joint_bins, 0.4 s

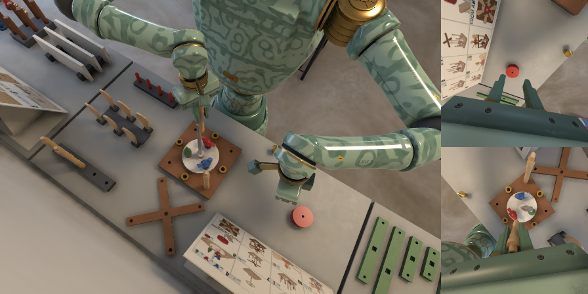R joints 94 17 -94 120 105 -92 66, 355 22 233, 10 20 -97, 91 -42 1, 18. L joints 83 62 -80 118 123 -128 21, 412 332 229, -3 22 -98, -98 -20 -2, 38. Torso joints 347. Base. Camera 642 237 832, -36 -18 -92, -54 84 5

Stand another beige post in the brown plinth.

99 72 121 81 109 134 65 0 128 128 128 128 128 128 128 88 128 128 128 128
